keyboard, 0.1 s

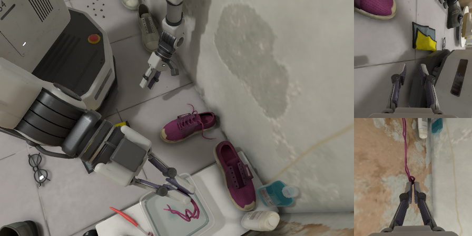R 28 365 35, 82 41 -40, 44 0 90, 4. L -80 799 500, -46 71 -54, -67 -67 -31, 32. Camera 947, 5 91 40, 100 -5 0

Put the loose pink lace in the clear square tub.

R> f16 j1 x4
